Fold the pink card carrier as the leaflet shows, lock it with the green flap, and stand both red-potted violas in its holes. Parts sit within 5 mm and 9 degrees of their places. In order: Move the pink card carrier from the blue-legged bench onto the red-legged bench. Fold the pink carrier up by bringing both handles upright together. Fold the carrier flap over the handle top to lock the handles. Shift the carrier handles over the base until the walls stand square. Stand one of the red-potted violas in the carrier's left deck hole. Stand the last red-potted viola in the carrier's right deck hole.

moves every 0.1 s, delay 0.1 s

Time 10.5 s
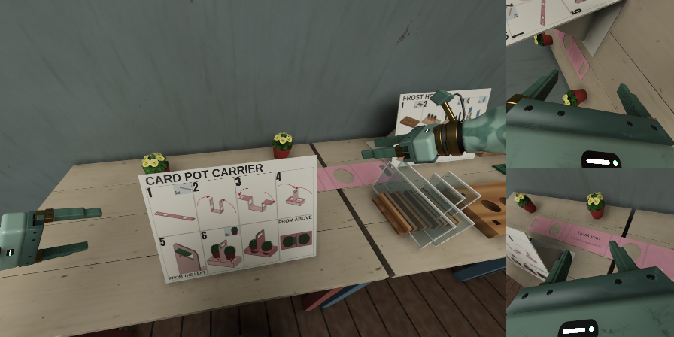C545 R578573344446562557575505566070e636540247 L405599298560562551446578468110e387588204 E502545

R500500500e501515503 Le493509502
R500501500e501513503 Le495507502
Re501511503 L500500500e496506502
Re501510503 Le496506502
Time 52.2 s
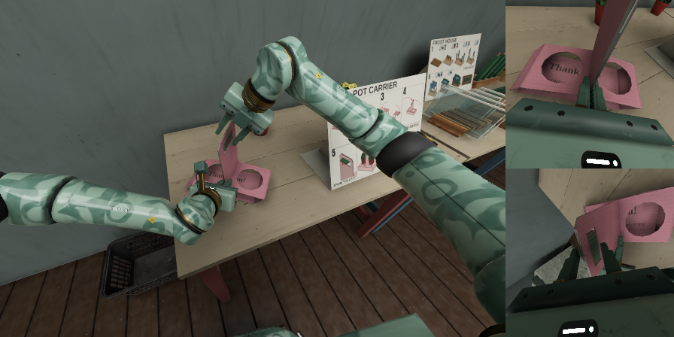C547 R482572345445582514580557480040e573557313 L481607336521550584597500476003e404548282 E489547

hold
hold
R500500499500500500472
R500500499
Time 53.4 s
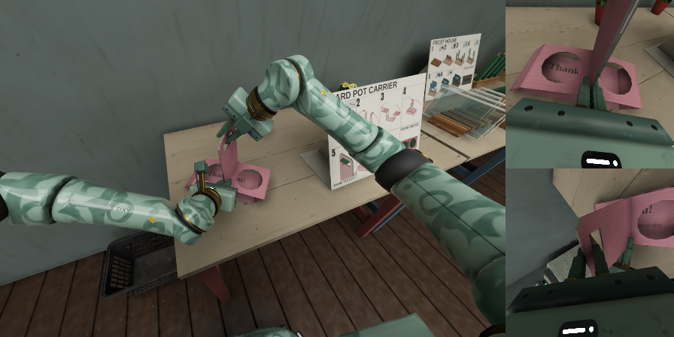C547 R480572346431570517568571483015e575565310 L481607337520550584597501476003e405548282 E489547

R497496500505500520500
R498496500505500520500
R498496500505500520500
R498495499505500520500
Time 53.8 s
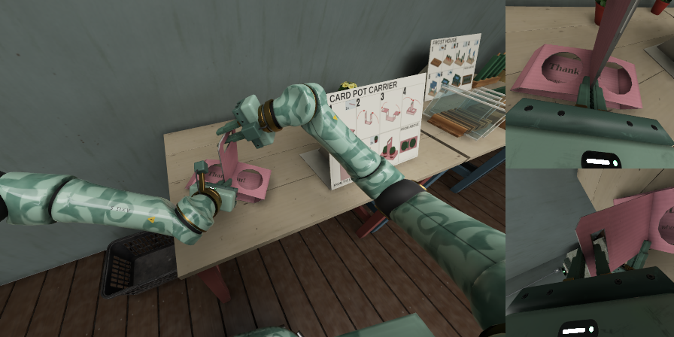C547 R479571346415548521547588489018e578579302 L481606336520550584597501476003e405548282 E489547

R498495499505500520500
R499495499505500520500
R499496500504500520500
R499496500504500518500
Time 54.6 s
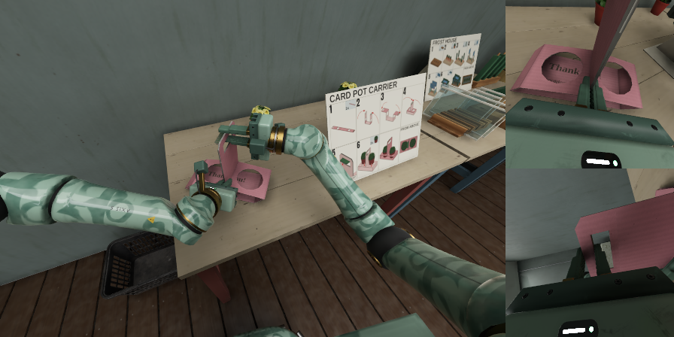C547 R479568346403502524503600500018e575598285 L481606336521550584597500476003e405548282 E489547

hold
hold
R499499499500500501512
hold
hold
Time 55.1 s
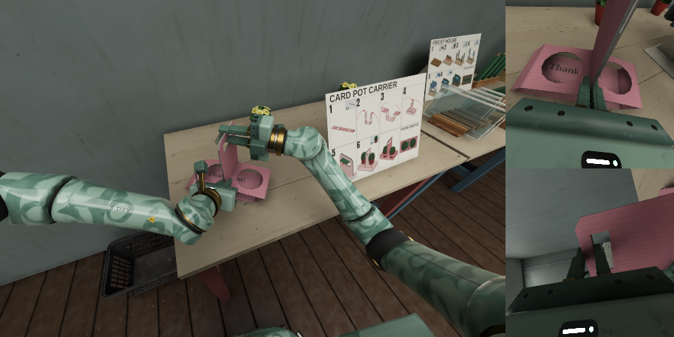C547 R479568346403501524501600501026e575599284 L481606336520550584597500476003e405548282 E489547

hold
R506499498
R517499495
R529502493499500498500
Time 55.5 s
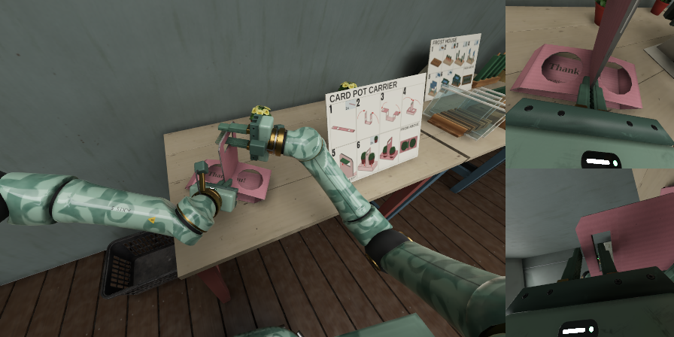C547 R480568346403500524500600500030e575600283 L481606336520550584597500476003e405548282 E489547

R537506491498500493500
R532510491497500488470
R518514494496500484500
R506516498495499482500
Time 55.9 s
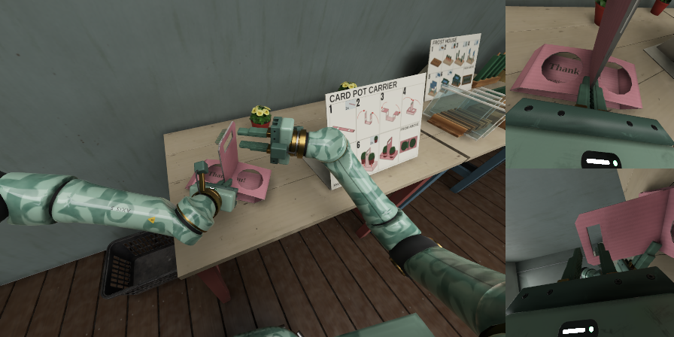C547 R493570343403509524509600498016e587597280 L481606336521550584597500476003e404548282 E489547

R502517500495500480500
R503517500495500480500
R504516499496500480500
R505516499495500480500
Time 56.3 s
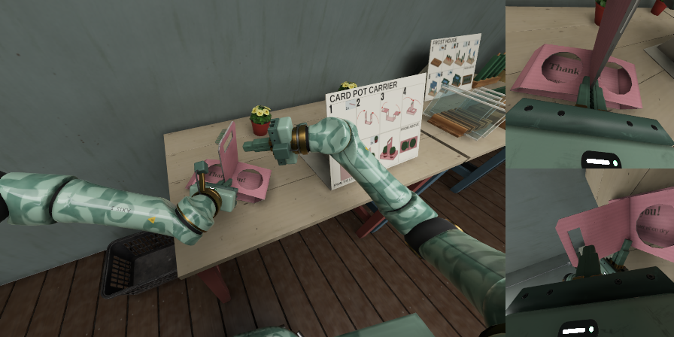C547 R495578342410536522535593491000e593589287 L481606336521550584597500476003e405548282 E489547

R505515498495500481500
R505515499495500481500
R505516499495500480500
R505515498495500480500
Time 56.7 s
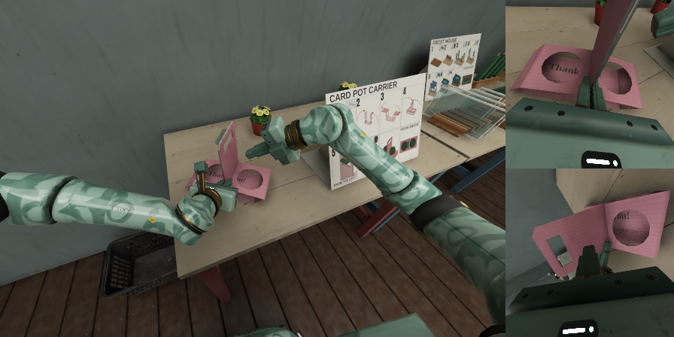C547 R496584342423561519559579485000e594580295 L481606336521550584597500476003e405548282 E489547

R505514498496499480500
R505515498496499481500
R505515498495500481500
R501523499495500482500
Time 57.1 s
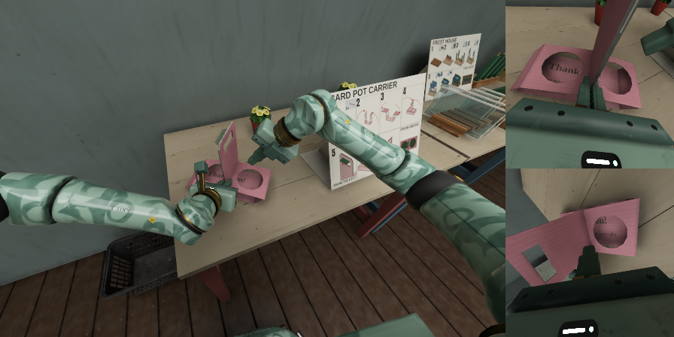C547 R499591342443581514579558481000e590571303 L481606336521550584597500476003e405548282 E489547

R494535501496500484500
R488543503498500489500
R484541504
R485537503500500499500
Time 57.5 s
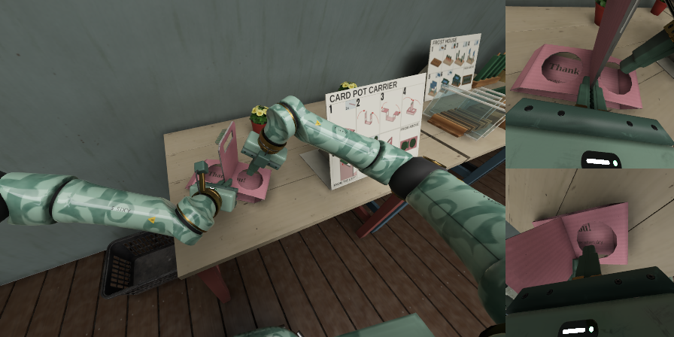C547 R497604342463592509590538479000e581568307 L481606336520550584597500476003e405548282 E489547

R488531502
R493525501
R497518500
R499511500
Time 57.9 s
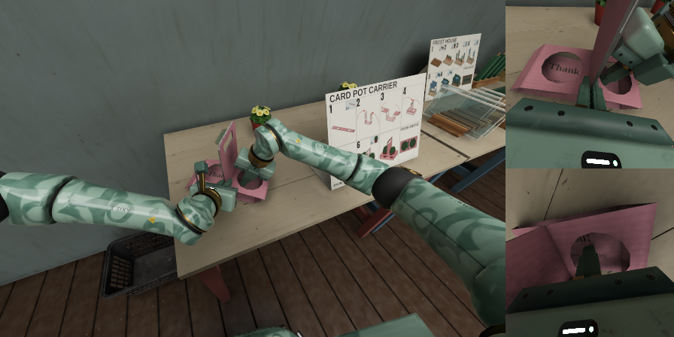C547 R492618343464593508590537479000e576574306 L481606336521550584597500476003e405548282 E489547

R500507500
L498499500
L494499501
L490499502
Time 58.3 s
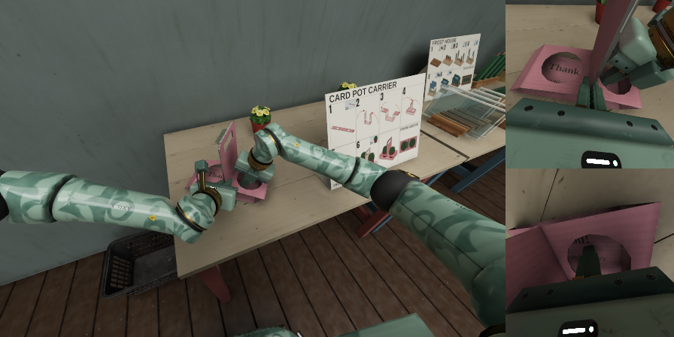C547 R491620343463593509590538479000e575575305 L481607337520551583597500476003e405548282 E489547

R501506500 L487499503
L485500503
L484500504
L483501504
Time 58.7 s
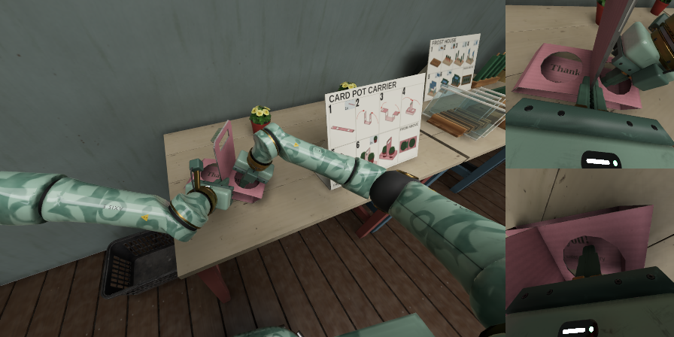C547 R491620343463592509590539479000e575576305 L478606337522551583597499475003e402547281 E489547

L483500504
L486501503
L488500502
L490501502
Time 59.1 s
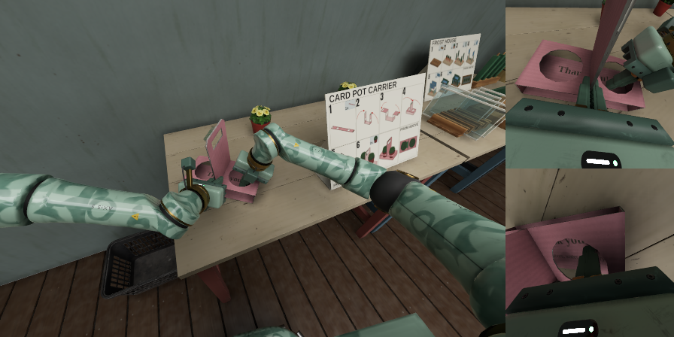C547 R491620343463592509590539479000e575576305 L474606339522551583597499475003e398546279 E489547

hold
hold
hold
L495501501
L493502501
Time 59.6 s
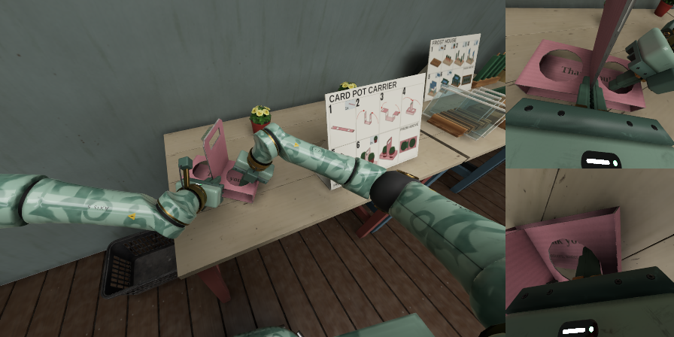C547 R491620343463592509590539479000e575576305 L472606339521551583597499476003e397545278 E489547

L493502501
L493502501e498498499
hold
hold
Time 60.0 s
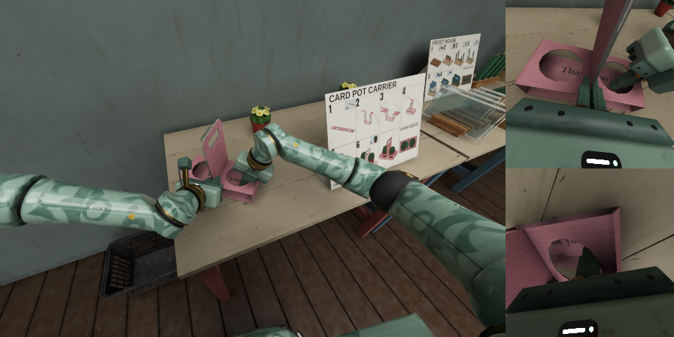C547 R491620343463592509590538479000e575576305 L472606339522551583597499475003e397545278 E489547

L494501501501499501531
hold
hold
hold
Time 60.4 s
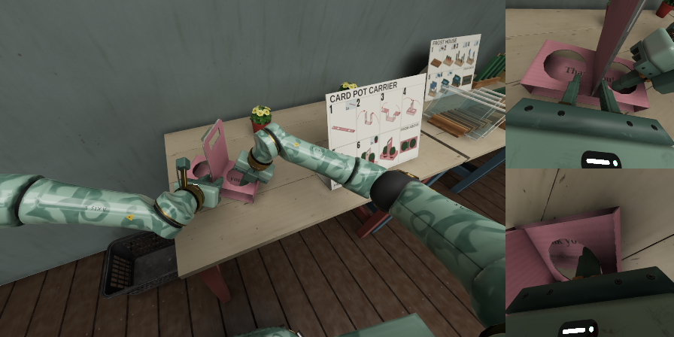C547 R491620343463593509590538479000e575576305 L471606339521550584597500476034e397545278 E489547

R503504500 L500500499
R505495499 L499496495
R508483499 L497491489
R510464498 L496484481
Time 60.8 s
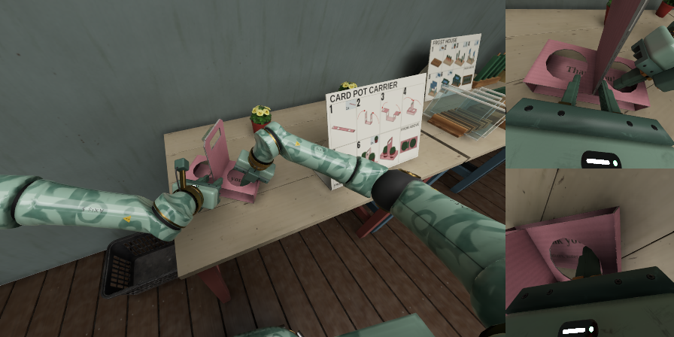C547 R492619343464593509590537478000e576575305 L470606337521550584597500476034e396544277 E489547

R513451496e511479507 L493479475501500500500
R520449496501498497500 L485473479503502498500
R527453497501497493500 L477470488506503495500
R536460497502495488500 L471473508510505492500
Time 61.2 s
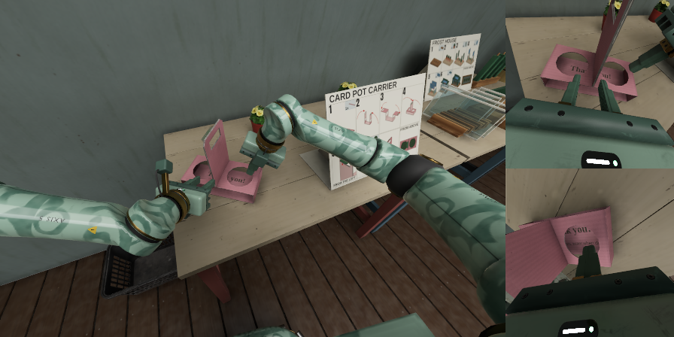C547 R499600342466594510591535480000e581567308 L465596329523547585597499474034e389541272 E489547

R544466498502493485500 L468479527512506490500
R548471499502492483500 L466483536513507490500
R549472499503491483540 L466483537514507490500
R550472498504491483540 L465483536513508490500
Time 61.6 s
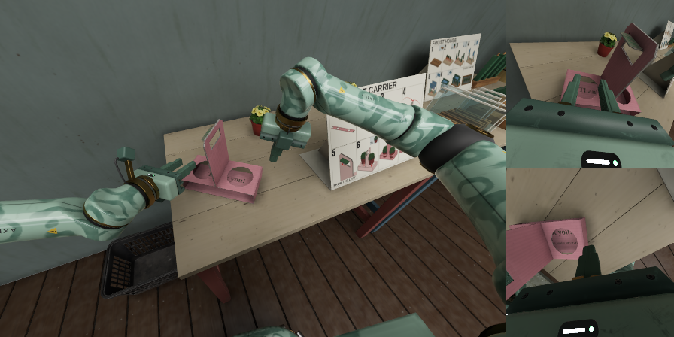C547 R517586342485598511598516490000e589551310 L452587340536528589593491466034e377540258 E489547

R550472498504492484540 L465483534511507491500e491521481
R547475498504492488540 L466484528507506494500e494518485
R542479498505492491540 L470484523504505496500e496517488
R538482497505493494540 L473484519502505498540e498521489
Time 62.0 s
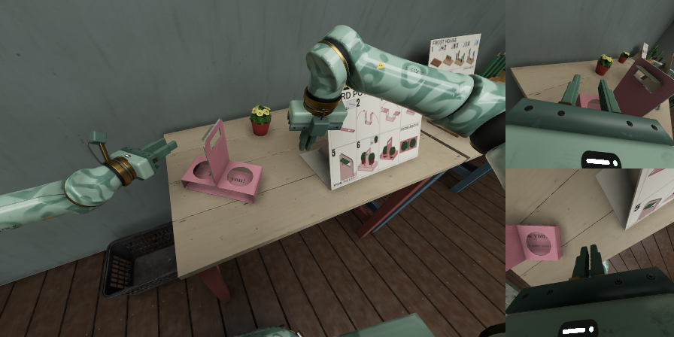C547 R536575341502599517600497503021e600537306 L438580353547512588588486455034e373547250 E489547

R532485497505494496540 L475486515499503501540e501528489
R527489497504495498540 L476489512497501503540e504531489
R525490497504495499535 L478487509497502503535e504522494
R529488496505494500500 L478483509496504503500e502504501
